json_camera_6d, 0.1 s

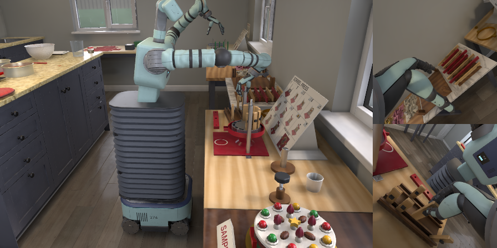R 313 -161 1606, 3 92 38, -100 5 -5, 5, tips 13 31 104, 17 49 106, 3 49 105. L 193 -607 1962, 2 92 39, -100 -1 7, 81, tips 13 10 103, 18 -89 104, 3 -90 105. Base. Camera 629, -2 -92 -39
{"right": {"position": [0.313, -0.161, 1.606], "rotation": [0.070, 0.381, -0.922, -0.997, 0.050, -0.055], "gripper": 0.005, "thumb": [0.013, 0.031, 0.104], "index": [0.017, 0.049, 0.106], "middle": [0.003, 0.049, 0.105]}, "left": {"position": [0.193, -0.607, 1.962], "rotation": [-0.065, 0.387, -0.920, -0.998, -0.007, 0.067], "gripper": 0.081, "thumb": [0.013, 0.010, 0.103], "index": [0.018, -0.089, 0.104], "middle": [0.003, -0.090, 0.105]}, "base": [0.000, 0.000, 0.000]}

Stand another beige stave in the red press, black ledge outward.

{"right": {"position": [0.310, -0.197, 1.590], "rotation": [0.191, 0.371, -0.909, -0.981, 0.095, -0.167], "gripper": 0.000, "thumb": [0.014, 0.045, 0.099], "index": [0.017, 0.041, 0.103], "middle": [0.003, 0.045, 0.103]}, "left": {"position": [0.193, -0.607, 1.962], "rotation": [-0.065, 0.387, -0.920, -0.998, -0.008, 0.067], "gripper": 0.081, "thumb": [0.013, 0.010, 0.103], "index": [0.018, -0.089, 0.104], "middle": [0.003, -0.090, 0.105]}, "base": [0.000, 0.000, 0.000]}
